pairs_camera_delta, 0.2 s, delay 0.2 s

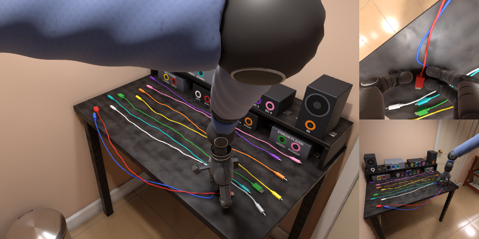R 133 241 963, 9 78 62, -11 -61 78, 26, tips 0 -25 158, 15 24 160, -15 24 160. Base. Camera 775, 1 -80 -60

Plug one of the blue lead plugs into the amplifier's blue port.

position x=-1 y=+2 z=+2 grip=+1 thumb thumb_x=+0 thumb_y=-1 thumb_z=+0 index index_x=+0 index_y=+0 index_z=-1 middle middle_x=+0 middle_y=+0 middle_z=+0 | base forward=+0 left=+0 turn_left=+0.0
